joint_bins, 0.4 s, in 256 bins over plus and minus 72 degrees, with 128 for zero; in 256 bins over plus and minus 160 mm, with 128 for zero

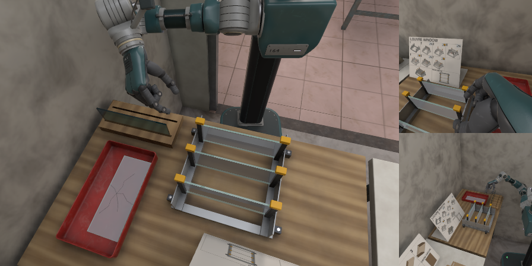R joints 136 97 -99 114 -72 74 -132, 426 -323 280, 15 64 -76, 98 -22 1, 28, tips 15 17 124, 15 77 126, 6 43 74, -10 40 66, -22 39 60. Torso joints 591. Camera 766 -203 731, -48 -8 -87, -6 100 -6

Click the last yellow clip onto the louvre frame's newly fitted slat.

done
